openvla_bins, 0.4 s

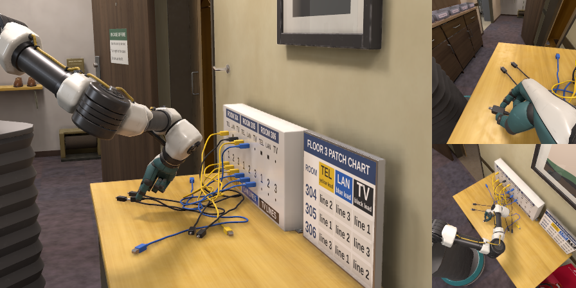R -205 140 1594, -51 86 -2, -14 -6 99, 2, tips 16 35 124, 16 60 125, 6 45 63, -11 42 56, -22 42 51. Base. Camera 496, -2 -98 -19

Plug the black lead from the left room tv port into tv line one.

138 125 127 97 167 131 0 128 128 128 128 128 128 128 128 128 128 128 128 128 128 128 128 128 128
